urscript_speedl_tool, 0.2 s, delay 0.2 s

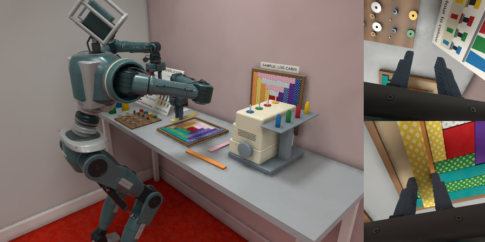R -30 532 1420, 1 100 -1, 59 -1 -80, 23. L -163 393 1650, 1 100 0, 80 0 61, 34. Base. Camera 610, -1 36 93, 100 3 0

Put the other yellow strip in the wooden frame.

speedl(in_tool([0.007, -0.009, 0.001, 0.00, 0.02, -0.01]), a=5) # right
rq_move(254) # right
speedl(in_tool([0.000, 0.000, 0.000, 0.00, 0.00, 0.00]), a=5) # left
rq_move(175) # left
set_base([0.000, 0.000, 0.00])
